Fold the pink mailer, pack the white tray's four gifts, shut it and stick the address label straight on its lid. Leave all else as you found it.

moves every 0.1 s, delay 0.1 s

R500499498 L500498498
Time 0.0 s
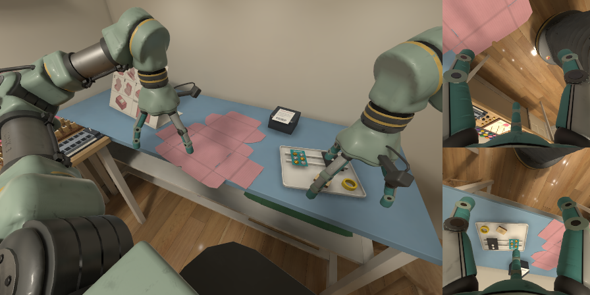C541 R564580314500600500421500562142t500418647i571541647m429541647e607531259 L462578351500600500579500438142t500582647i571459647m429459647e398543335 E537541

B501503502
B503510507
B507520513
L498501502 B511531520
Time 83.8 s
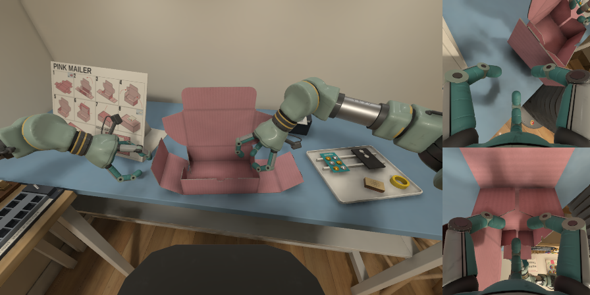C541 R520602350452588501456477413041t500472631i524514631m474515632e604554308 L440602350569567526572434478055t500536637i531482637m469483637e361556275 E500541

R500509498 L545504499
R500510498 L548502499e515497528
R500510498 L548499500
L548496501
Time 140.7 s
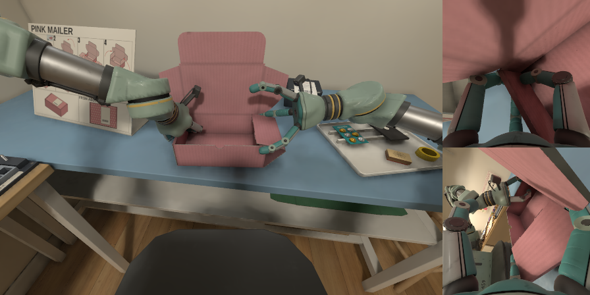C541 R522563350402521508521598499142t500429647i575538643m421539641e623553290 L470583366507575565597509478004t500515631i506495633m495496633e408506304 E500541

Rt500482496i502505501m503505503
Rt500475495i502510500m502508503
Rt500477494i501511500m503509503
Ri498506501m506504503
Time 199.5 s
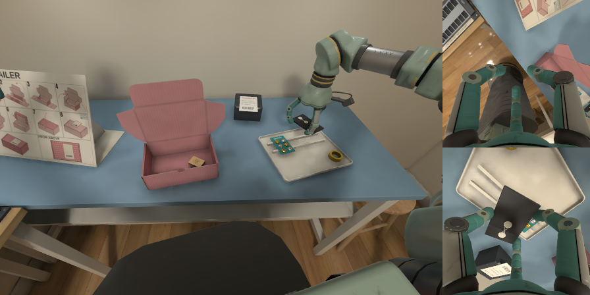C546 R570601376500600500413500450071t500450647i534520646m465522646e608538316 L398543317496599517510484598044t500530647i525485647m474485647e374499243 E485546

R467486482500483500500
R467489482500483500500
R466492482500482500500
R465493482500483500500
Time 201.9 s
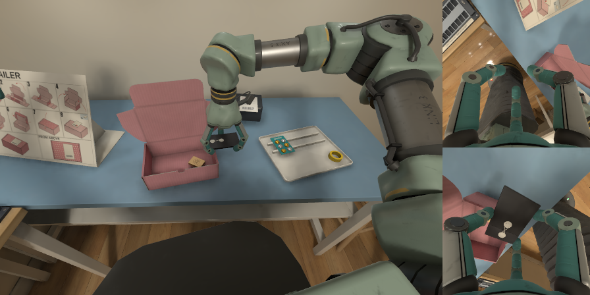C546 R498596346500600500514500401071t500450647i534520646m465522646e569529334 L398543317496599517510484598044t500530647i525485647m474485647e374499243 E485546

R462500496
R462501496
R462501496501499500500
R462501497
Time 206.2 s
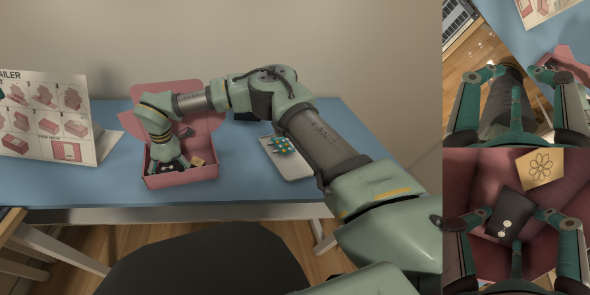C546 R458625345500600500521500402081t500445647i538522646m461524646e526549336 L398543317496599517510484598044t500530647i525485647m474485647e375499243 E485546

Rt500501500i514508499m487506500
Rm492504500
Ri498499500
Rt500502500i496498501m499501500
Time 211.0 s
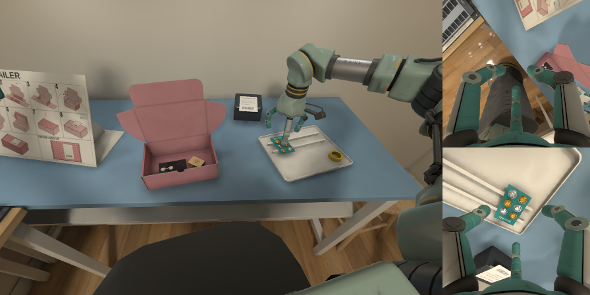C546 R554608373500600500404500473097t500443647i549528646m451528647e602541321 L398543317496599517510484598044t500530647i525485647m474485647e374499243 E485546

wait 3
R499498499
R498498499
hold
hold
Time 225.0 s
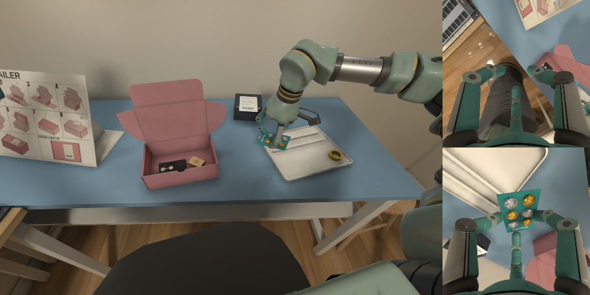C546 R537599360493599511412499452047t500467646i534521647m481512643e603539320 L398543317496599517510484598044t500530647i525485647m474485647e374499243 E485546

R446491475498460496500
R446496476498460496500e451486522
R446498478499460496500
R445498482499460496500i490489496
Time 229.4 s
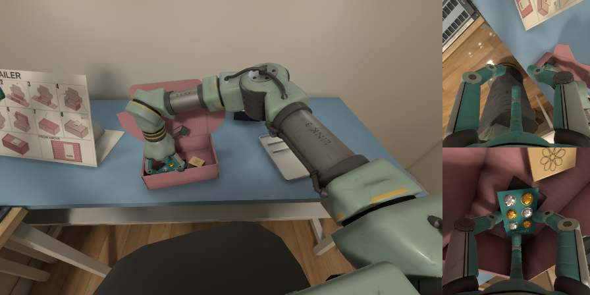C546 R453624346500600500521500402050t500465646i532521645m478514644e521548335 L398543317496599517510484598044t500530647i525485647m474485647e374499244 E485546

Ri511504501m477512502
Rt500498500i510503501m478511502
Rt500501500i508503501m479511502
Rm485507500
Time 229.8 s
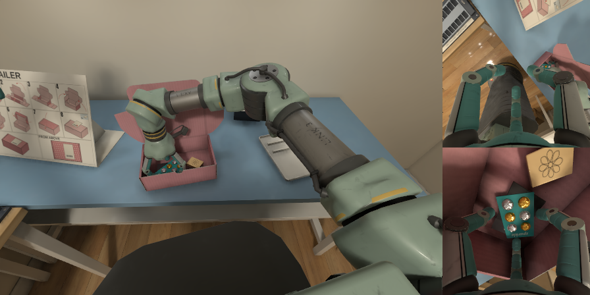C546 R453624346500600499521500402078t500451647i539523645m460524646e521548335 L398543317496599517510484598044t500530647i525485647m474485647e374499244 E485546

Ri509503502m490504499
Ri510502503m493502499
Rm495500498
R500499498i511503503m497499498
R500492498i512503503m497499498
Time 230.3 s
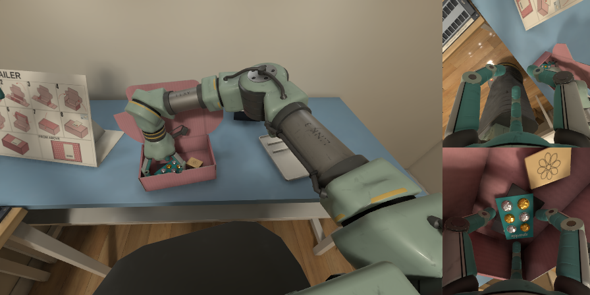C546 R453624346501600499521499402081t500452647i538523646m454528648e521548335 L398543317496599517510484598044t500530647i525485647m474485647e374499243 E485546

R500481498i513503502m497499498
R501470497m499498499
R502460496i496499499m505497500
R503455495i492498499m507498501
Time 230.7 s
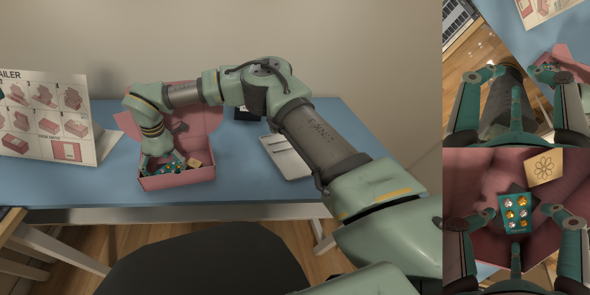C546 R453618345500600500521500402090t500452647i550526648m452526646e522545335 L398543317496599517510484598044t500530647i525485647m474485647e375499243 E485546

R503453494i492498499
R503453493
R502461494
R501475496
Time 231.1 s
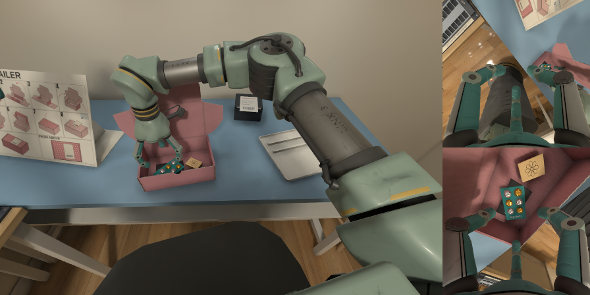C546 R454603343500600500521500402080t500452647i542524647m458524647e523535334 L398543317496599517510484598044t500530647i525485647m474485647e375499243 E485546

hold
hold
hold
hold
hold
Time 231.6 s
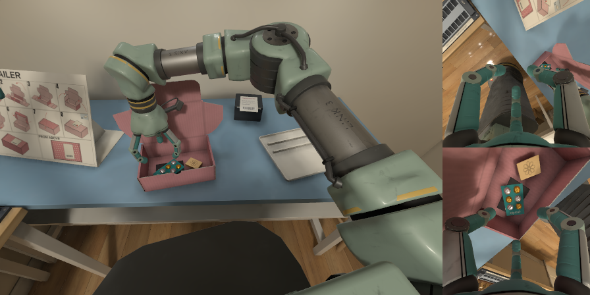C546 R454599343500600500521500402080t500452647i542524647m459524647e523531333 L398543317496599517510484598044t500530647i525485647m474485647e375499243 E485546

R503499499
hold
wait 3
R514497500t500508500i493496500m507496500
R526495501t500512500i489494500m510494500
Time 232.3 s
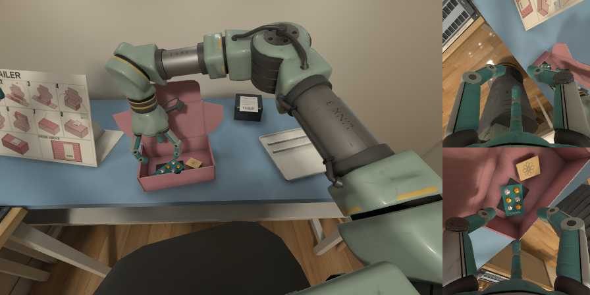C546 R454599343500600500521500402080t500452647i542524647m459524647e524531333 L398543317496599517510484598044t500530647i525485647m474485647e375499243 E485546

R537493502t500512500i489494500m510494500
R540493502t500512500i489494500m510494500
R540494502t500513500i489494500m511494500
R539495502t500513500i489494500m511494500
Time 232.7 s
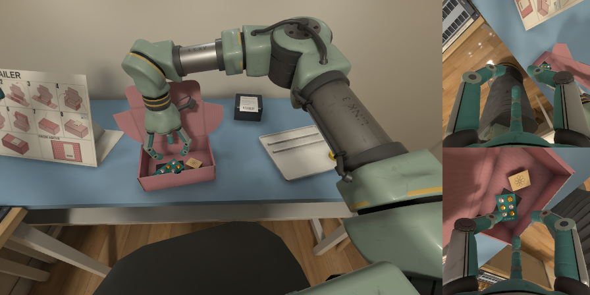C546 R464597344500600500521500402053t500467647i530517647m469518647e534529335 L398543317496599517510484598044t500530647i525485647m474485647e375499243 E485546

R539496502t500508500i490494500m511494500
R539496502t500506500i495497500m505497500
R540497502i496497500m505497500
R540497502t500505498i494496497m505497497
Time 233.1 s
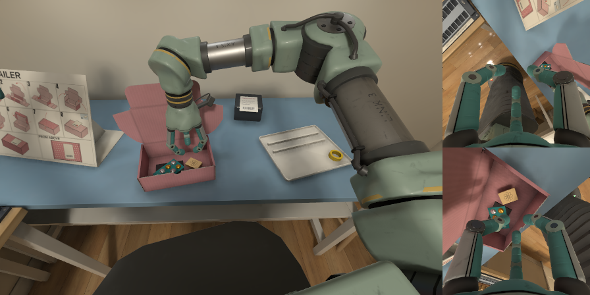C546 R476596344500600500521500402026t500479647i518511647m481511647e546528336 L398543317496599517510484598044t500530647i525485647m474485647e374499243 E485546

R540498502t500501500i498499500m502499500
R539498502
R539498503500501500500m499500501
R539498503500502500500i501500500
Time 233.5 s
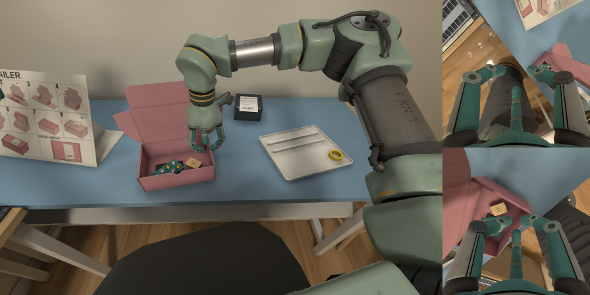C546 R489596345500600500521500402020t500482647i515509647m484510646e559527335 L398543317496599517510484598044t500530647i525485647m474485647e374499243 E485546

R539499503500503500500
R539499502500503499500
R539499503500503499500
R539499504500504500500
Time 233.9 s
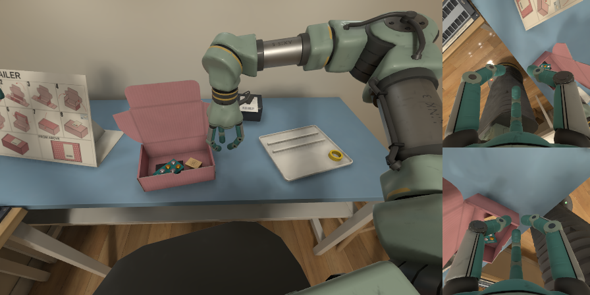C546 R502596346500600500518500402021t500481647i516509647m484509647e571528333 L398543317496599517510484598044t500530647i525485647m474485647e374499243 E485546

R539499505500504500500
R539499505500504500500
R539499506500504500500
R538499506500505500500
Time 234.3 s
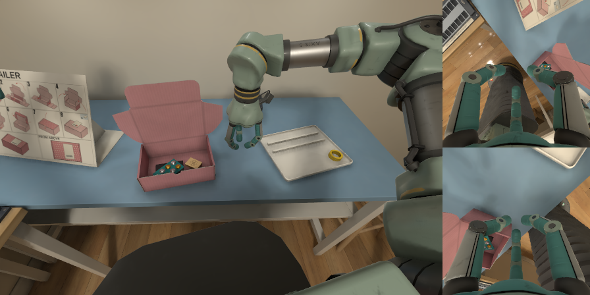C546 R515596348500600500514500401021t500481647i516509647m484509647e583528329 L398543317496599517510484598044t500530647i525485647m474485647e374499243 E485546

R538499506500505500500
R538499506500505499500
R538499506500504499500
R538499507500504500500
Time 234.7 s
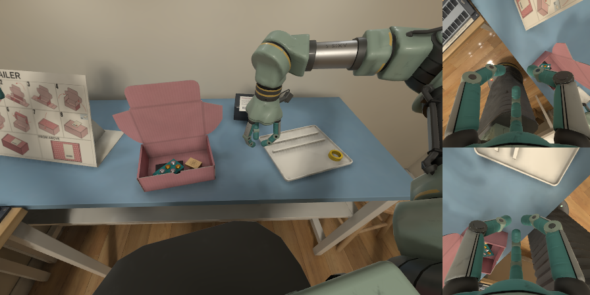C546 R528596350500600500508500400021t500481647i516509647m484509647e593529324 L398543317496599517510484598044t500530647i525485647m474485647e374499243 E485546

R538499507500504500500
R538499507500505500500
R538498506500505499500
R538498506500505500500
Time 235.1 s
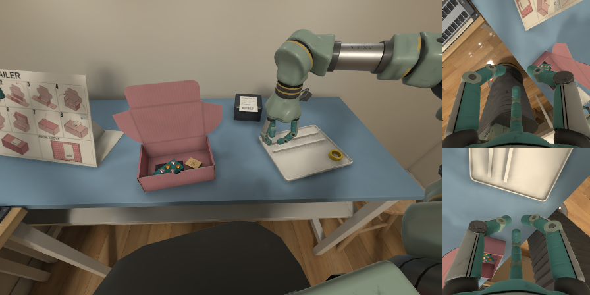C546 R540596353500600500504500400021t500481647i516509647m484509647e602531319 L398543317496599517510484598044t500530647i525485647m474485647e374499243 E485546

R538499506500504500500
R538499506500504500500
R538499507501504499500
R537499506500505499500
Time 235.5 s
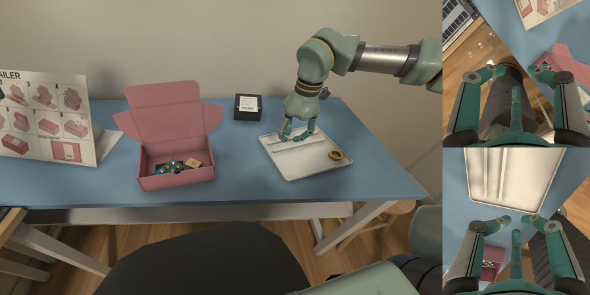C546 R553596355499600500498500400021t500481647i516509647m484509647e610533313 L398543317496599517510484598044t500530647i525485647m474485647e374499243 E485546

R537500506500505499500
R537500506500504500500
R537502506500504500500e513502486
R537504506500504500500e512504487
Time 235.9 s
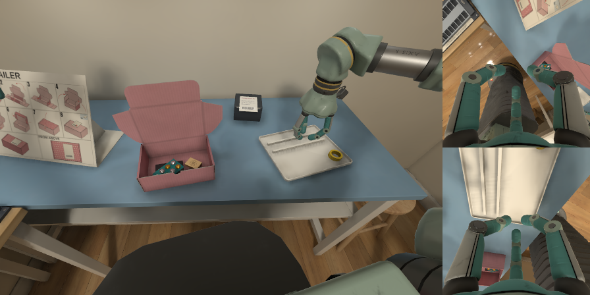C546 R566596357500600500493500400021t500481647i516509647m484509647e616535307 L398543317496599517510484598044t500530647i525485647m474485647e374499243 E485546

R537506506500505500500
R536507506500504499500
R536509506501504499500
R534512506501504499500
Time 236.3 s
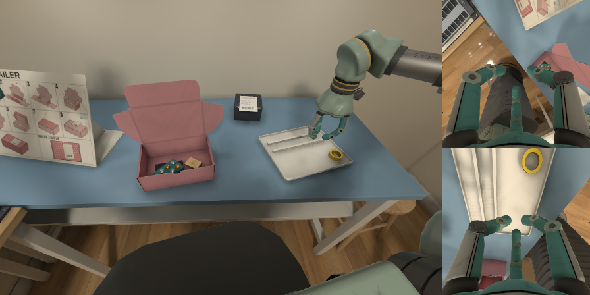C546 R578598360499600499488499401021t500481647i516509647m484509647e620537303 L398543317496599517510484598044t500530647i525485647m474485647e374499243 E485546

R533515505500504500500
R532516505500504500500
R534518506500504500500
R533519506501504499500
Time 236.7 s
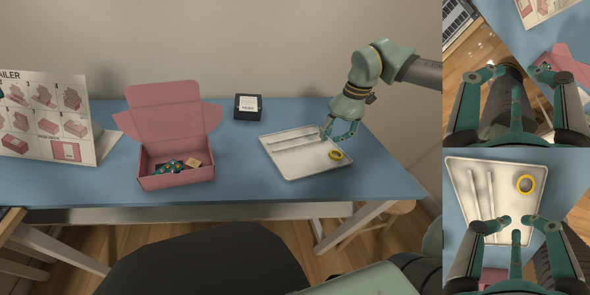C546 R589603362500600499483499401021t500481647i516509647m484509647e623540300 L398543317496599517510484598044t500530647i525485647m474485647e374499243 E485546

R525514503
R513507501
hold
R500498499500500500500
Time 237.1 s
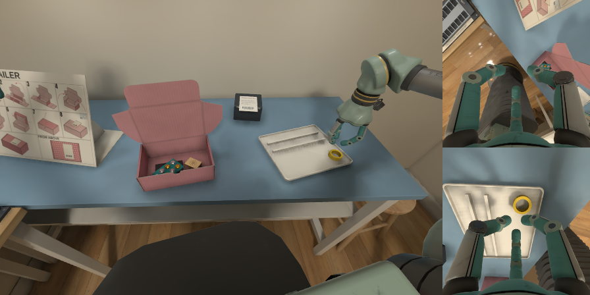C546 R598608363500600500480500402021t500481647i516509647m484509647e624543298 L398543317496599517510484598044t500530647i525485647m474485647e374499243 E485546

R499498499
hold
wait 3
R498498498
R497498498
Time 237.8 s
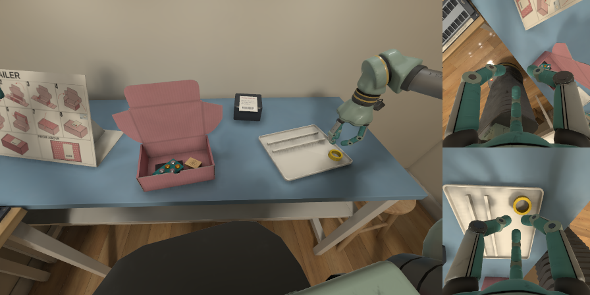C546 R599608363500600500480500402021t500481647i516509647m484509647e624543298 L398543317496599517510484598044t500530647i525485647m474485647e374499243 E485546

hold
hold
hold
R499503498500489500500
R498508497500477500500
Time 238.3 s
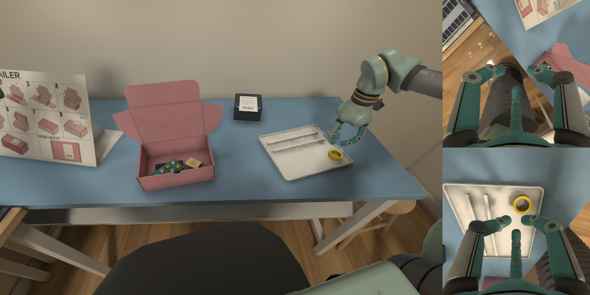C546 R598608363500600500480500402021t500481647i516509647m484509647e624543298 L398543317496599517510484598044t500530647i525485647m474485647e374499243 E485546

R498516496500468500500
R498522496500467500500
R499526497500476500500
R499528498e497505505
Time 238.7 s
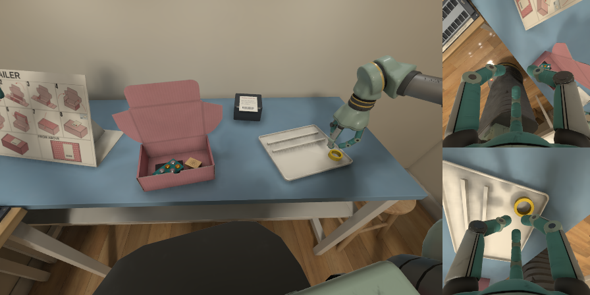C546 R597613363500600500510500400021t500481647i516509647m484509647e624544298 L398543317496599517510484598044t500530647i525485647m474485647e374499243 E485546

R499525498
R500520499501499500500
R499511499
hold
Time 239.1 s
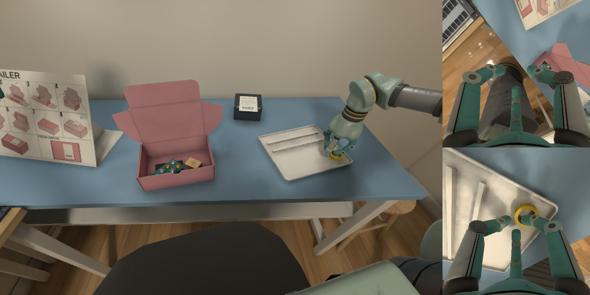C546 R597622362500600500521499402021t500481647i516509647m484509647e624546299 L398543317496599517510484598044t500530647i525485647m474485647e374499243 E485546

hold
R500498499500500500500
hold
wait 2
Rt500506500i495498500m504498500
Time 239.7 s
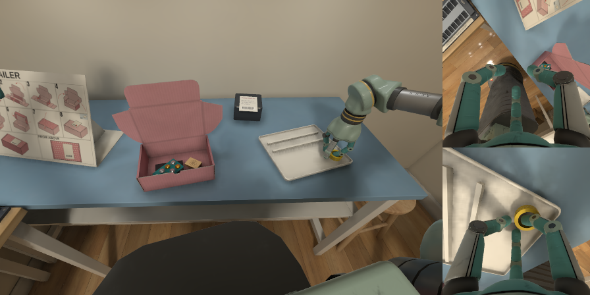C546 R597624362500600500521500402021t500481647i516509647m484509647e624547299 L398543317496599517510484598044t500530647i525485647m474485647e374499243 E485546

hold
Rt500506500i495498500m504498500
Rt500506500i495497500m505497500
Rt500506500i495497500
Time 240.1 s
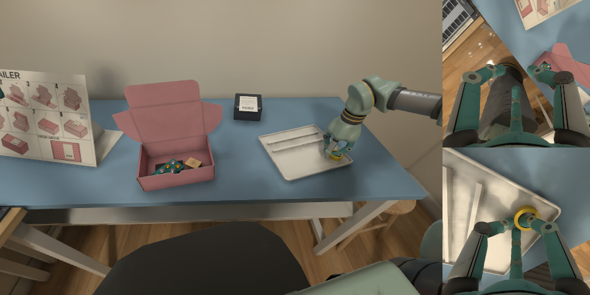C546 R597624362500600500521500402010t500488647i512507647m488507647e624547299 L398543317496599517510484598044t500530647i525485647m474485647e374499243 E485546

Rt500506500i495497500m505497500
Rt500502499i497498499m502499499
Rt500505497i493495496m505497497
Rt500508495i489492492m509496494
Rt500510494i487491491m511495493
